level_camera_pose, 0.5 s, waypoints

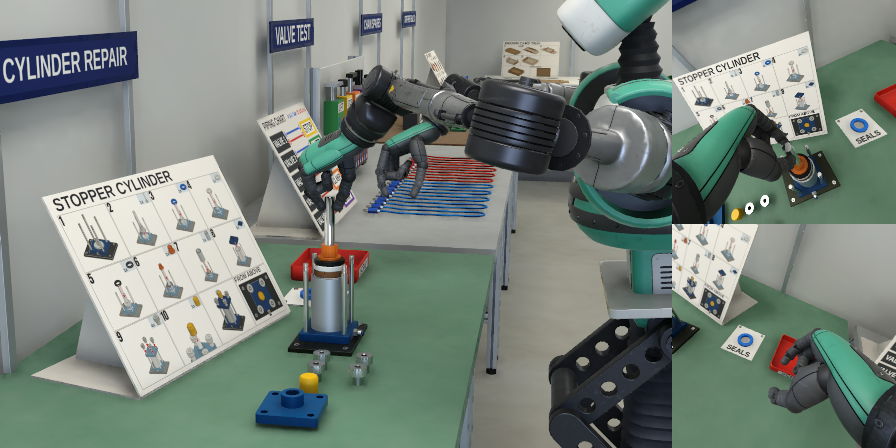R 119 344 1814, -7 94 -32, -98 0 21, 23, tips 15 20 124, 15 73 125, 6 44 75, -10 40 66, -22 39 60. L -10 303 1495, 6 95 31, 98 0 -21, 3, tips 15 -33 124, 16 -59 126, 6 -44 64, -10 -41 57, -22 -41 52. Base. Camera 525, 0 22 98, 100 0 0
R530586704493594468402500521023t500500500i500500500m500500500r500500500l500500500 L497576624506595531598500479003t500500500i500500500m500500500r500500500l500500500 B500500500

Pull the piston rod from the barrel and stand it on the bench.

R529605684486579441402499521023i500499500m501500500 L504564633506595530598500479001t501490497i501510496m500499498r500498499l500500499
